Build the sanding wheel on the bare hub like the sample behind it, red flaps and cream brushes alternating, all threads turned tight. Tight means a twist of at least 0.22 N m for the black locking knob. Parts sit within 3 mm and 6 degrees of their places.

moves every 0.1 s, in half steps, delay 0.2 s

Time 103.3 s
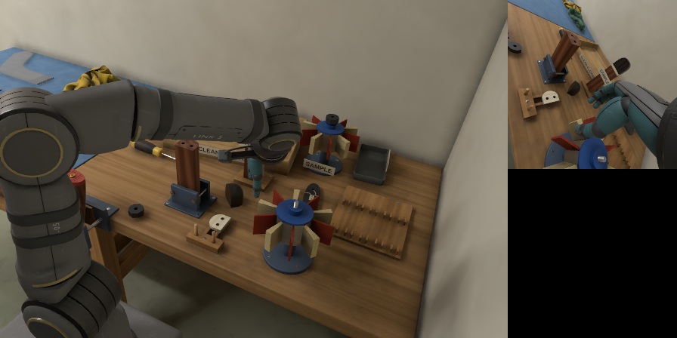C536 R500617403500600499485501599047t513510604i518569605m503569605e438559344

R361502545499442502500
R361510545502442501500e453510500
R362536543502442501500e467508497
R362566543502442501500e488502497
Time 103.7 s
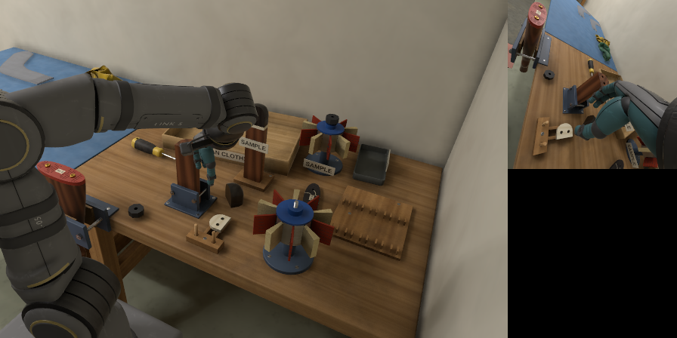C536 R475617411500600499451501587048t513509604i518569605m503570605e428560344

R362596543501442503500e521494496
R368612542501446503500
R391620535499454502500
R417614525500466500500
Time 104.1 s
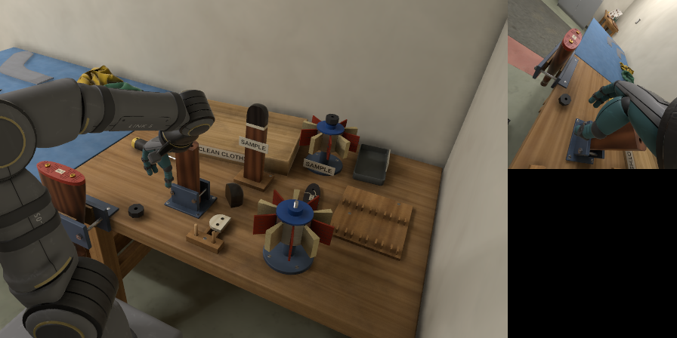C536 R450632418500600499424500565048t513509604i517569605m503570605e430560344

R453588516502480501500
R478558510
R495528504
hold
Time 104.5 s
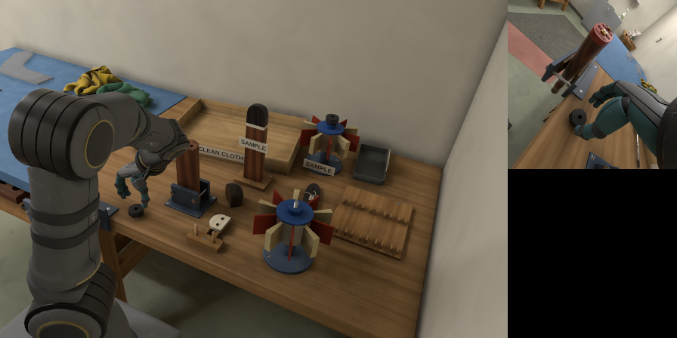C536 R439649422500600499414500552048t513509604i517569605m503570605e453560346

hold
hold
R502508501500506500500t500503500i500497500m500497500
R504516500501512498500t500505500i500495500m500495500
R504524500501520498500t500505500m500495500
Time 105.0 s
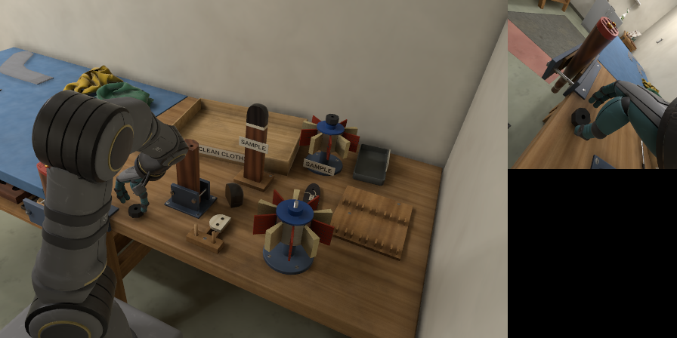C536 R439650422500600499415500552048t513509604i517569605m503570605e455560346

R504528500503522499500t500505500i500495500m500495500
R502520501502518501500t500504500i500495500m500495500
R502512501t500504500i500495500m500495500
R502502501t500504500i500495500m500495500
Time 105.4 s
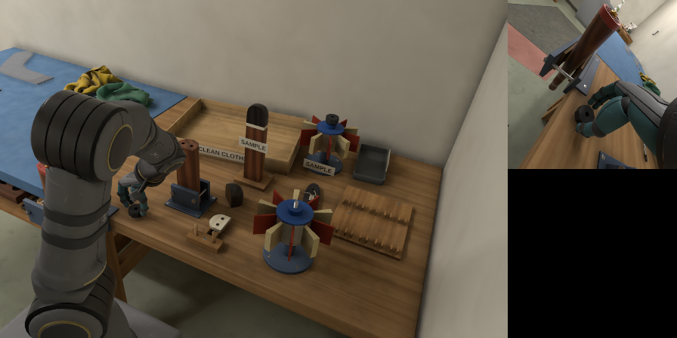C536 R439655422500600500421500561037t513514604i517564605m503564605e455560346

Rt500504500i500495500m500495500
Rt500499500i500501500m500497500
R500498500t500505499i500498499m500499499
R500488500t500511498i500495499m500498499
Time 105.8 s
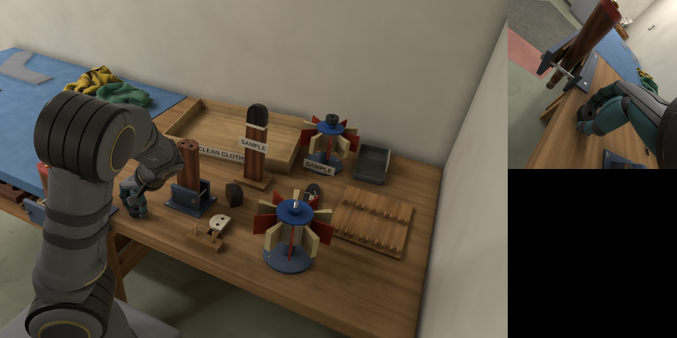C536 R439655422500600501423500563030t513516605i517559606m503559606e455560346

R503474499t501513497i500493498
R511442497t500510498i500494499
R522414494498504499500i500493499m500496499
R554390483500512500500m500495499
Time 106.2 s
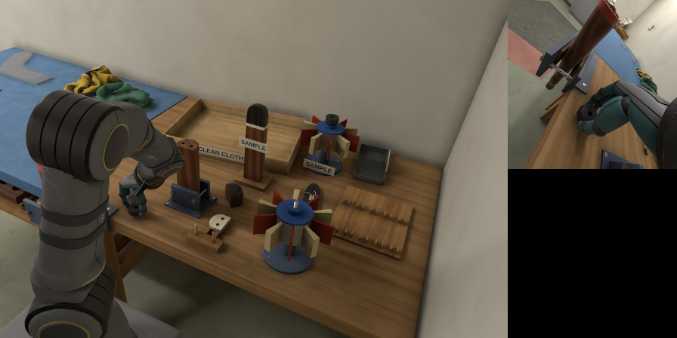C536 R439653422500600501423500563029t513518604i518559605m503560605e448559345

R586380472500520500500t501511498i500492498
R619374461502526501500t501513498i500491498
R633378456499528502500t501514497m501495498e488504504
R640392453499530502500
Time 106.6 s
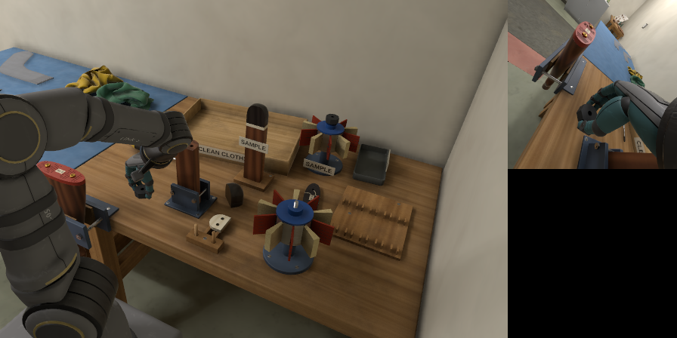C536 R450634419500600501428500569029t513518604i518559605m503559606e426560344

R643412453497530501500i499491498
R643442453498530499500t502514497
R642472454498530499500
R641492456500530500500
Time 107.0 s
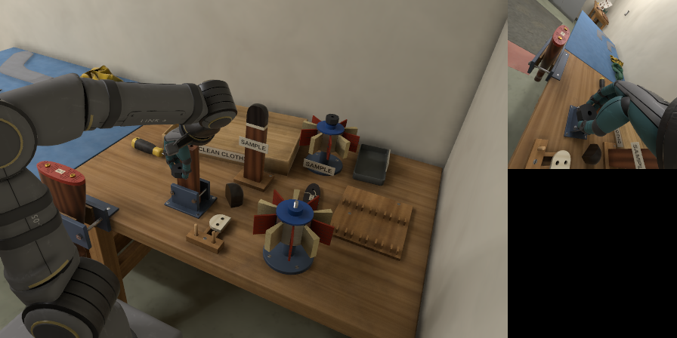C536 R474615411500600501441499581028t513518604i518559605m504559605e432559344

R641500456500530500500
R641500456500530500500
R638500457500530500500
R632502458500530500500
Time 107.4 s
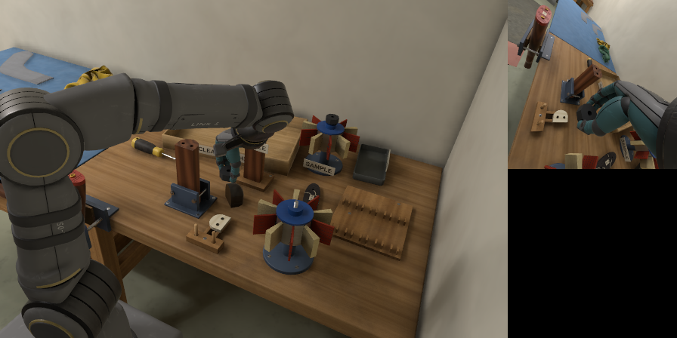C536 R496613404500600501455499589028t513518604i518559605m504559605e444559342

R619506461498528499500e582520472
R585516474499520497500
R550522486
R519518495501504498500
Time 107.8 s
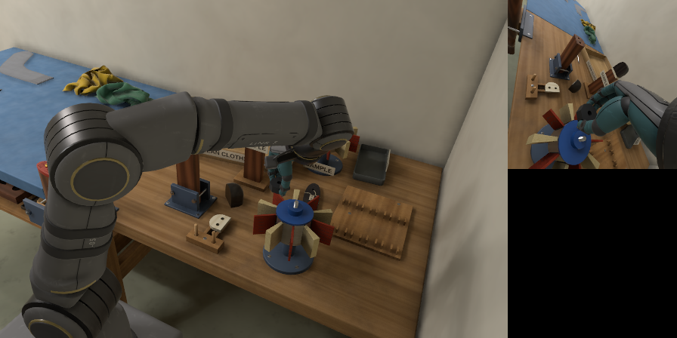C536 R522614396499600500474500597028t513518604i518559605m504559605e464562336

R505510499
hold
hold
hold
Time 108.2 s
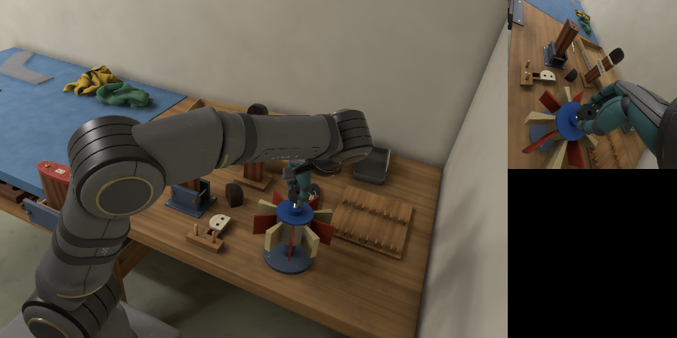C536 R526617395500600500477500597028t513518604i518559605m504559605e466563336

hold
R501500503
R501502505499500502500
R501506505
R501510503
R502512501
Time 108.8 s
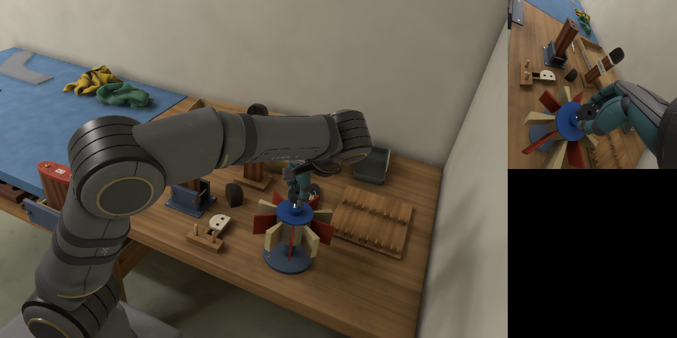C536 R526617395499600500477500597028t513518604i518559605m504559605e466563336

R500512500
R500512500
R499510502
R502508501
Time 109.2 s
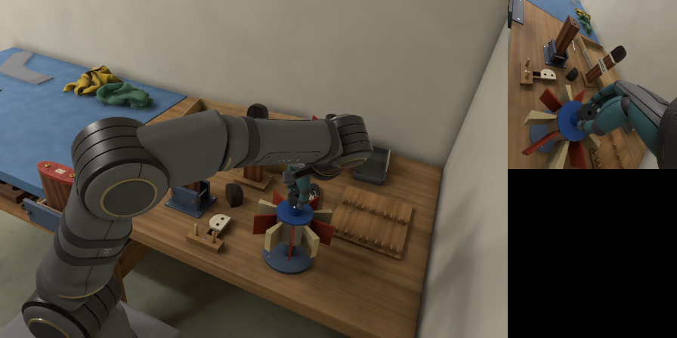C536 R526620395499600500477500597028t513518604i518559605m504559605e466563336

hold
hold
R502500501
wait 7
Rt502513497m500496499
Rt501506499i500496499m500498500
Rt500499500i500501500m500501500
hold
Rt500498500i500502500m500502500
Rt500498500i500502500m500502500
Rt500497500i500503500m500503500
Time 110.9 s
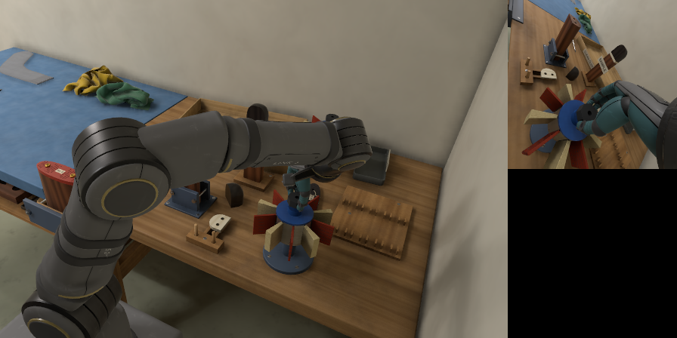C536 R526620395499600500477500597033t513515605i518561605m504561605e467563336

Rt500493500i500509500m500509500
Ri500508500
Rt499496500
hold
hold
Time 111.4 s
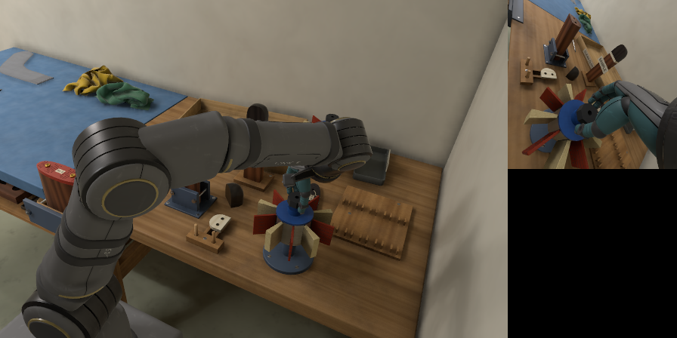C536 R526620395499600500477500597048t513509605i518569605m504569605e467563336

hold
R499498506
R496498511
R483498518
R464500521
R456500530
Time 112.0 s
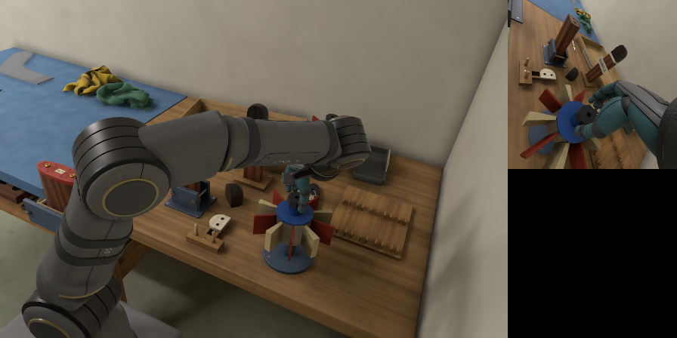C536 R526620397499600500477500597048t513509605i518570605m504570605e466563336

R465500547
R490500555t502505500
R518500555t500507500
R544502536
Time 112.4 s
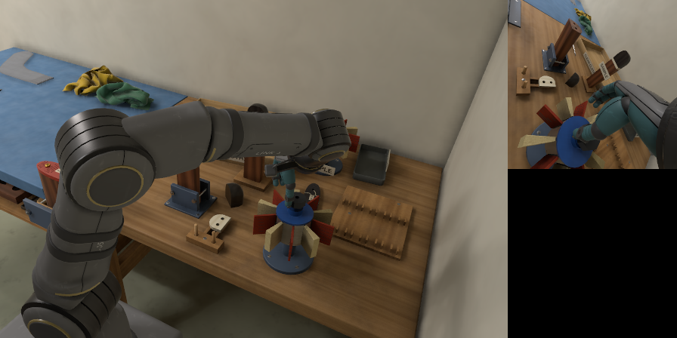C536 R519620403499600500477500597052t515505604i518570605m504570605e463562338

R558502512t496505500
R556504480t494502500
R540502456t494498500
R512502444t495494500
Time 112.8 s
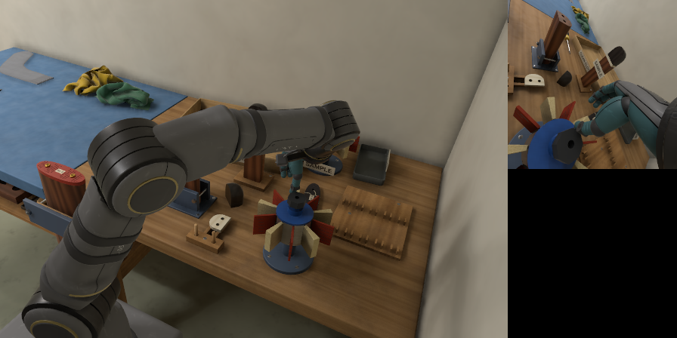C536 R527620407499600500477500597041t515516604i518570605m504570605e472566339

R485502444t498491500
R460502462t501490500
R444502488t505492500
R448500518t508496501
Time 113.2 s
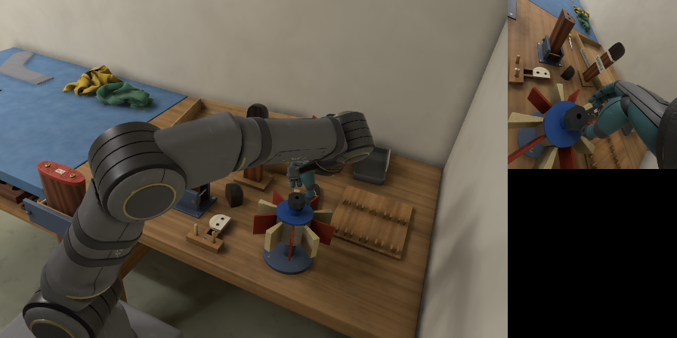C536 R527620398500600500477500597048t505509604i518570605m504570605e468564336

R462500545t508501501
R489500557t507504501
R518500555t504507500
R544502536t500509500
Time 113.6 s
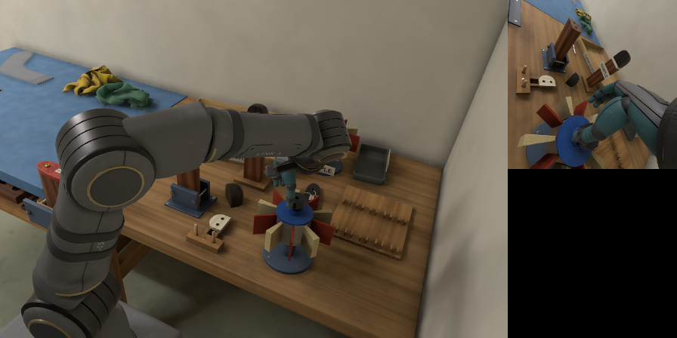C536 R520620403499600500477500597056t515501604i518570605m504570605e463562338

R558502512t496508500
R555504482t494504500
R541504455t492499500
R513504443t492494500
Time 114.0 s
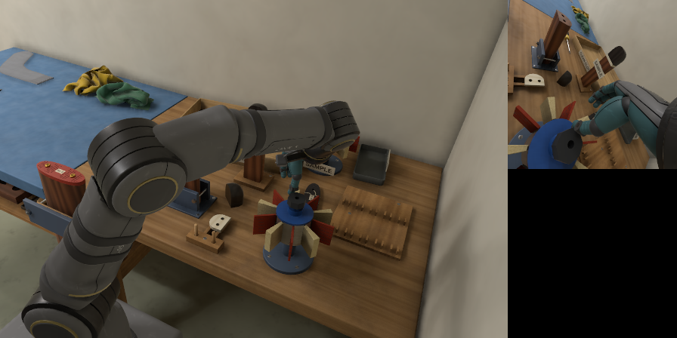C536 R527620408499600500477500597041t518516604i518570605m504570605e472566339

R484502441t495490501
R458500461t499488501
R443500487t504490501
R447502519t507495501
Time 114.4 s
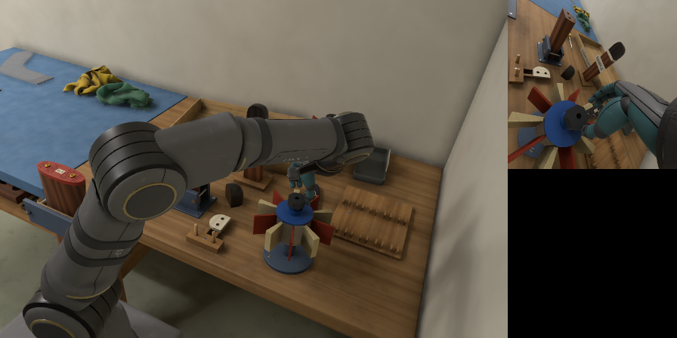C536 R527620398500600500477500597047t505510604i518570605m504570605e468564336

R462502545t508500501
R490502555t508504501
R518500555t505508500e547518503
R543502537t501510500e561526499
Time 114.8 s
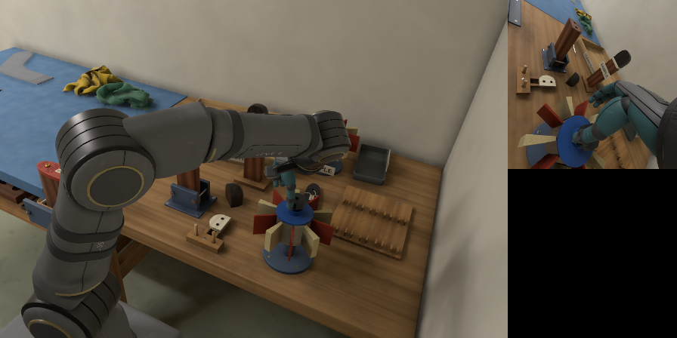C536 R519621403499600500477500597057t515500604i518570605m504570605e463562338

R558502512t496509500
R555504482t494505500
R541504455t492500500
R513504443t492494500
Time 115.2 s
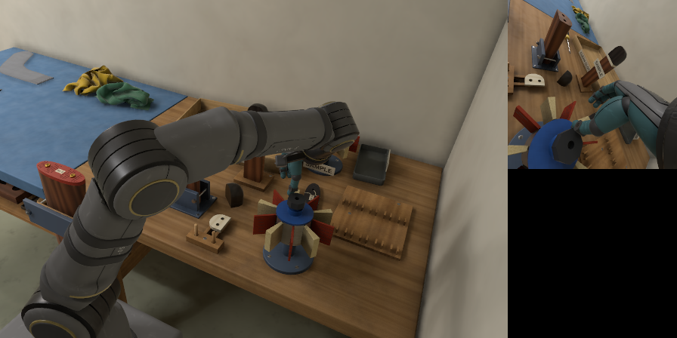C536 R527620407499600500477500597040t519517604i518570605m504570605e473566338

R486502442t495488501
R460502462t499486501
R443500487t505488501
R445500518t508493501
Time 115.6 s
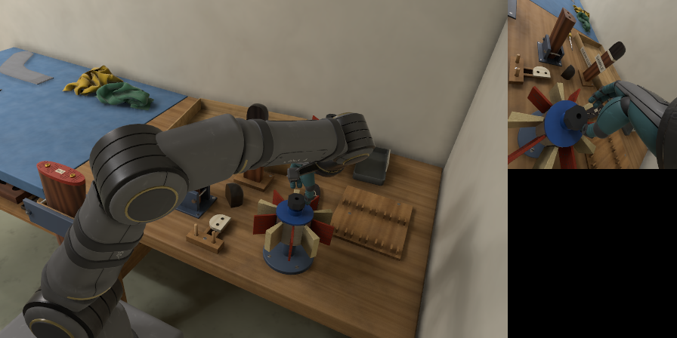C536 R527621398500600500477500597047t505510604i518570605m504570605e468564336

R460500544t509499501
R490502555t507504500
R519502553t504507500
R544502536t501509500
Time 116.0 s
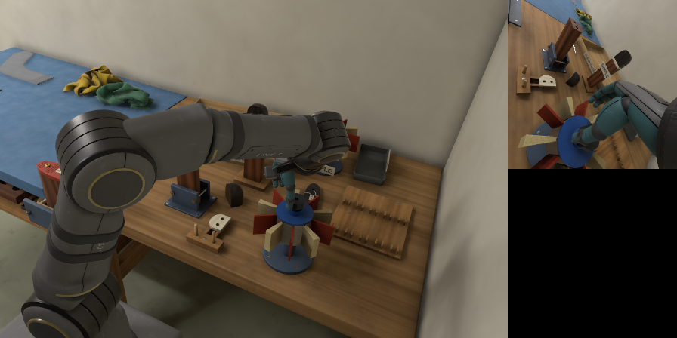C536 R519621403500600500477500597058t515500604i518570605m504570605e464562337

R558502512t496509500
R556502480t494505500
R541504455t492500500
R514504441t492494501
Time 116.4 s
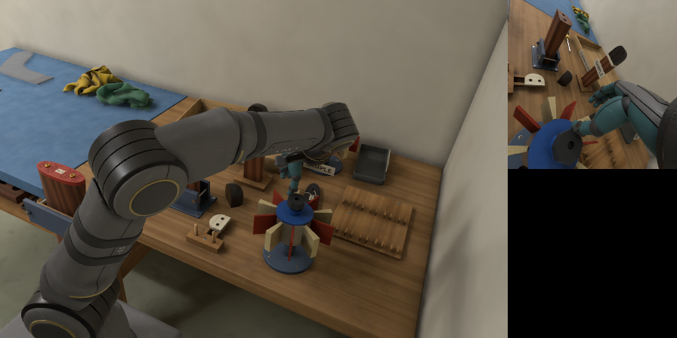C536 R526621408499600500477500597043t520514604i518570605m504570605e471565338

R485504440t495488501
R459502459t499486501
R443500487t504488501
R447500503t507494501
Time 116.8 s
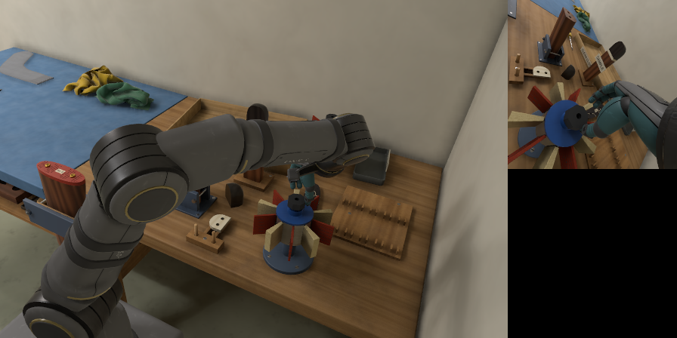C536 R528621399500600500477500597044t505513604i518570605m504570605e471565336

R461500500t508499501
R496502488t506503501
R535504477t502505500
R549504480t500505500
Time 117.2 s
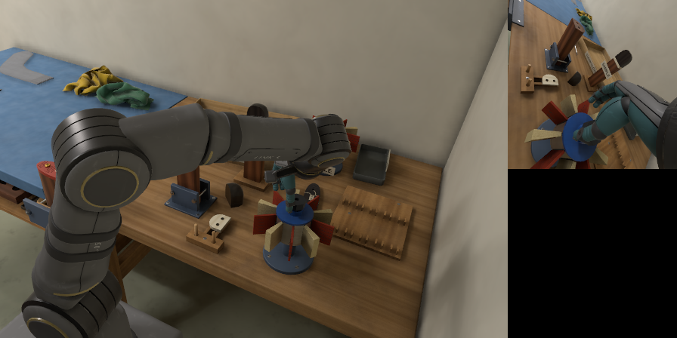C536 R520621398500600500477500597053t513504605i518570605m504570605e461561337

R535504488
R514500497
hold
hold
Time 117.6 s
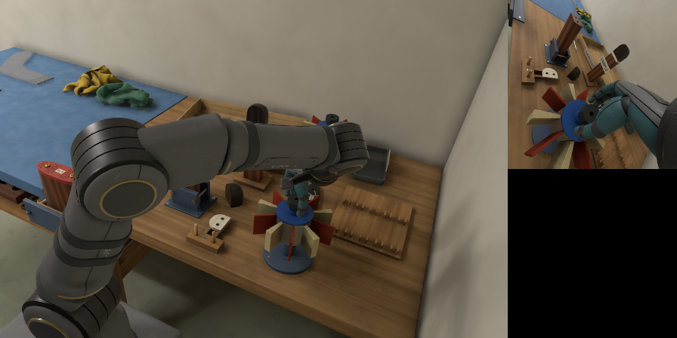C536 R526622395499600500477500597049t513508605i518570605m504570605e467563335

Ri500499500m500499500
Rt500504500i500495500m500495500
R499498502498498499500
R500496500498496499500t500504500i500495500m500495500
Rt500504500i500495500m500495500
R502498501t500504500i500495500m500495500
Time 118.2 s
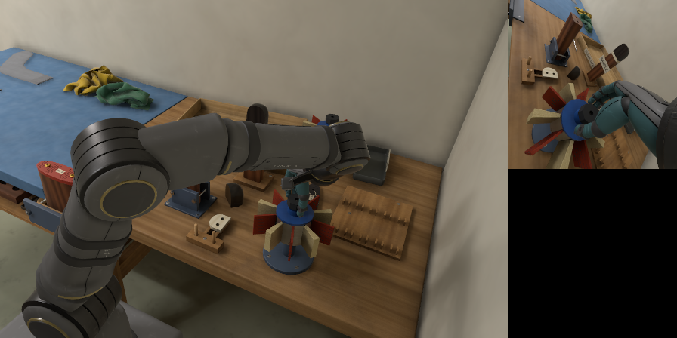C536 R526622395500600500476500597042t513511605i518566605m504566605e467563335

R502500501501498498500t499504500i500495500m500495500
Rt499505500i500495500m500495500
R500500500t500505500i500499500m499500500
Rt500505500m500501500
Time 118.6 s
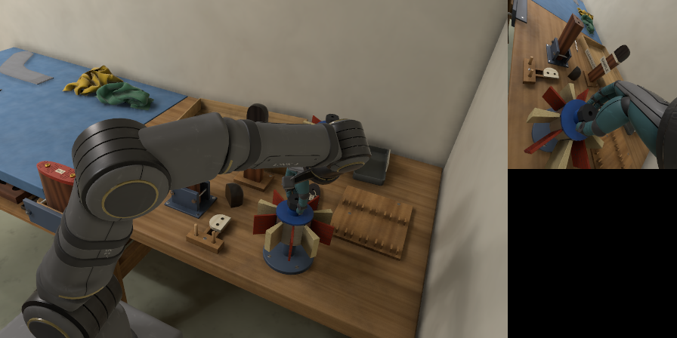C536 R526621395500600500475500597033t513515605i518561605m504561606e467563335

Rt501507499i499494499m500496499
Rt502520494i499485496m500490497
Rt503531488i499476492m500486495
Rt504534486i499475491m501486495
R500500500499502502500t504535485i499475490m501485495
R500498500499512502500
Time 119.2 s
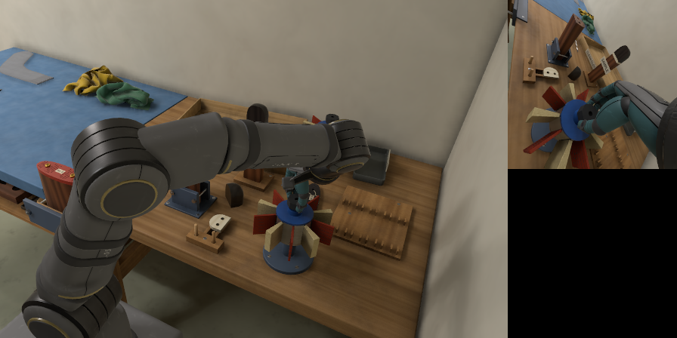C536 R526621395501600500475500597027t513519604i518559605m503559605e467563335

R502498501500524500500
R502500501500534500500
R502500501500536500500
R502500501500536500500
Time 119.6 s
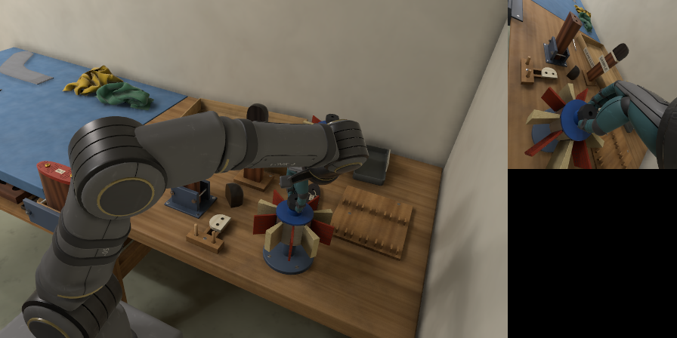C536 R526621395500600500483500599027t513519605i516559605m503559605e463562336

R502500501500536500500
R502498501500536500500
R500498500500536500500
R500500500500534500500t502534485
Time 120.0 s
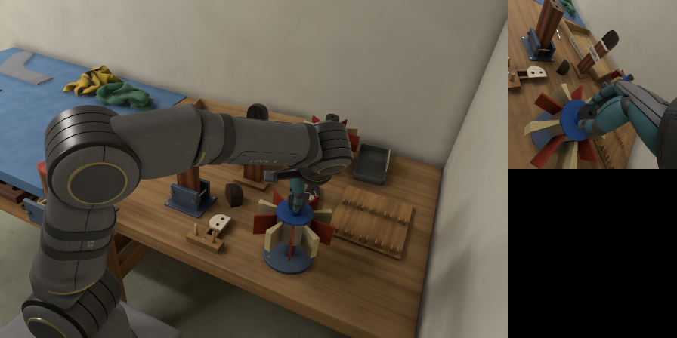C536 R526621395500600500506500600027t513519605i516559605m503559605e457560338

R500500500498534499500
R502498501500536500500
R503498499500536500500
R503498499500536500500
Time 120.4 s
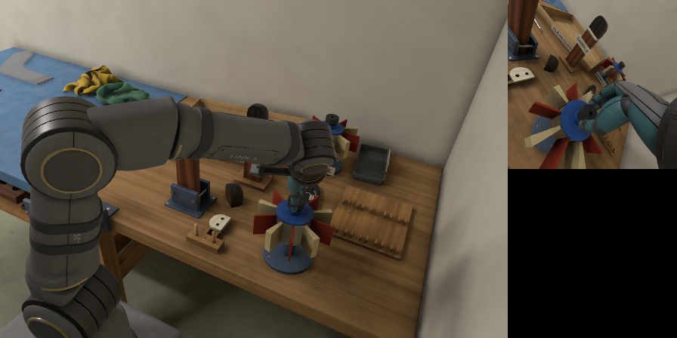C536 R526621395500600500527500596027t511519604i516558605m503559606e451559340

R503498499498536499500
R503498499498536499500
R503498499500536500500
R504498498500536500500t507535485i501476491
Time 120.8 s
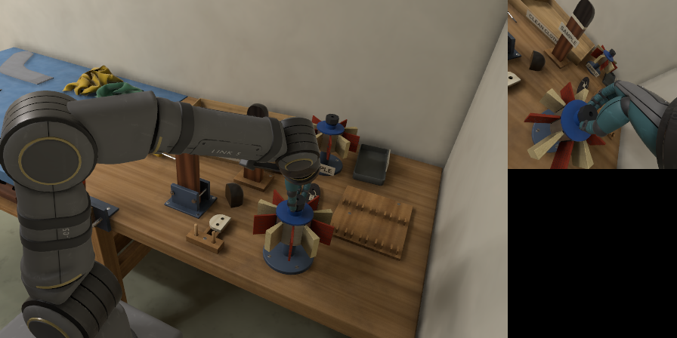C536 R526621396500600499547500588027t509519604i516558605m503559606e445558341

R504498498500536500500e474500517
R503498499500536500500
R500498500500536500500t509534486i494479492
R499498502500534500500
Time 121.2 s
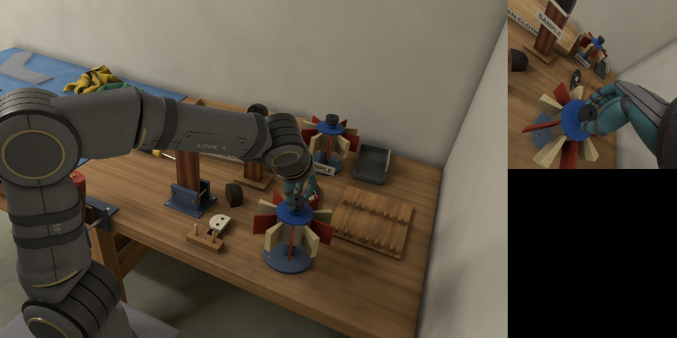C536 R526621395500600500566500575024t508520604i525556605m503558605e441558344

R499498502498534499500t512534486
R502498501497534501500
R502498501499536502500t514535485i494478491
R502498501500536500500
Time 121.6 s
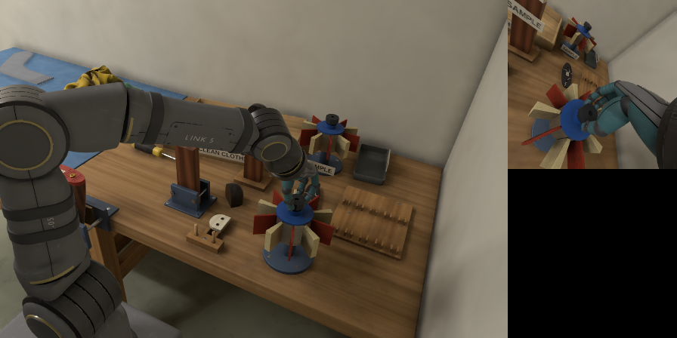C536 R526621395500600500580500560024t506520604i523556605m503558605e437559346

R500498500500536500500e476510532
R500498500500528500500t516535485
R500498500499522502500
R500498500500516500500
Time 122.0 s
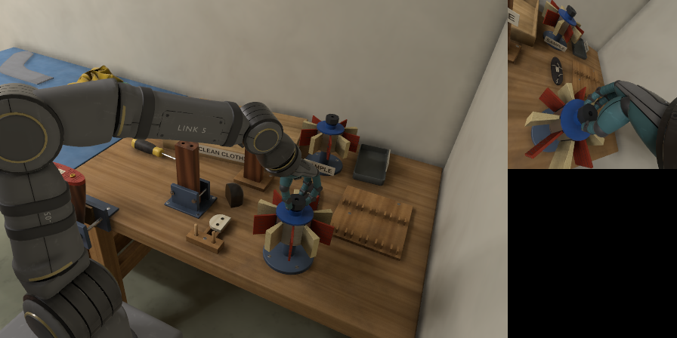C536 R526621396500600499591500541024t506520604i523556605m504558605e433560351

R500498500500514500500t517536484i494477490
R500500500500500500500
Rt518536483
hold
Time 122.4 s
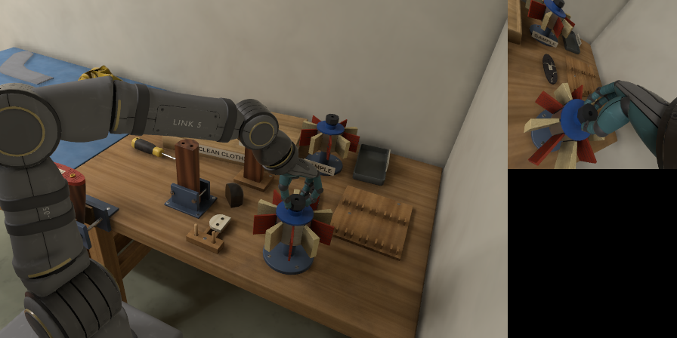C536 R526621395500600500594500533024t507520604i523556605m504558605e432561353

hold
Rt518536483i494476489
Rt515534486m500488495
Rt509516496i497489497m500494498
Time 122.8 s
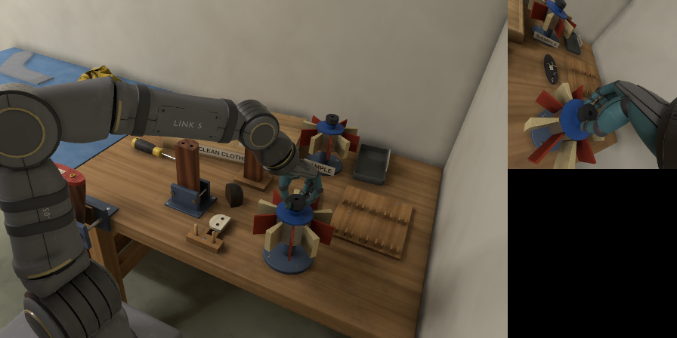C536 R526621395500600500593500536025t508520604i523556605m504558605e433561352

R500498500t499500500i502499500m501500500
R500496500t499499500i503500500m501501500
R500494500t500499500i502501500m501502500
R500484500t501499500i501501500m500502500
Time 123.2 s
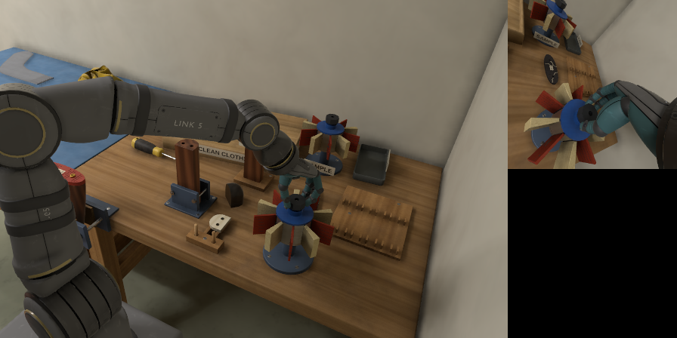C536 R526621395500600500593500536028t508518604i522558605m503559606e433561352

R500472500t501497500i501503500m500504500
R495446490t503491499i499510499m500509499
R486422473t503488500i498515500m500513500
R482404464t503488500i497514500m500513500
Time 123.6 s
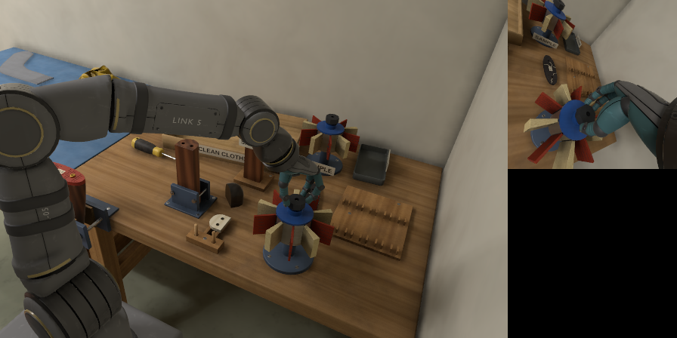C536 R526618395500600500594500535033t508516604i523560606m504562606e432561352

R483400466t502492500i496509500m500508500e474506501
R490418478e489504503
R497444489e498502503
R502472497t501500501i499500500
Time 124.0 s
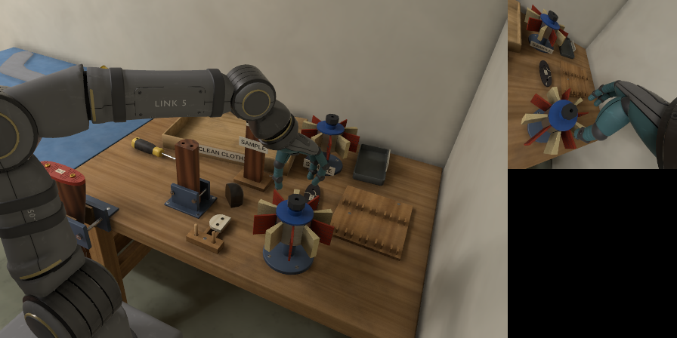C536 R523602390500600500594500535059t511504604i520575605m504576606e426562352

Ri499500500
R502498501
hold
hold
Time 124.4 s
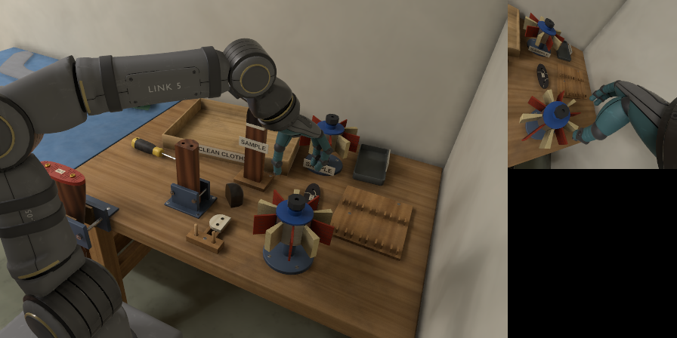C536 R523596389500600500594500535060t512503605i518576605m504576605e427562352

hold
hold
hold
hold
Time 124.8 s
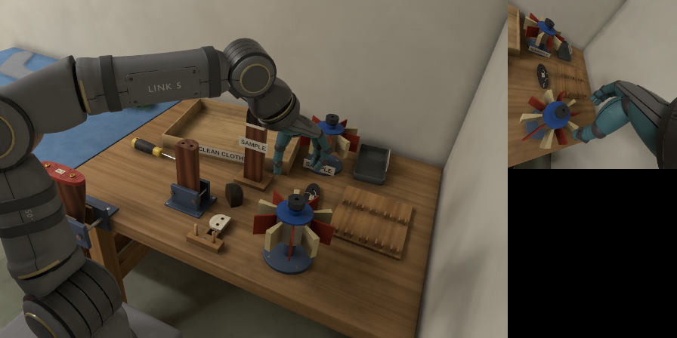C536 R523596389500600499594500535060t512503605i518576605m504576605e427562352

hold
hold
hold
hold
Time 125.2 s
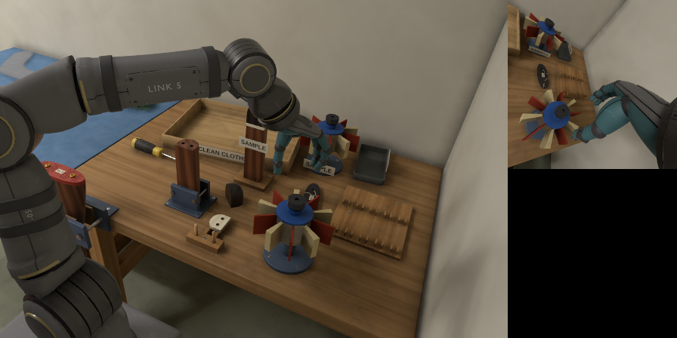C536 R523596389500600499594500535060t512503605i518576605m504576605e427562352

done
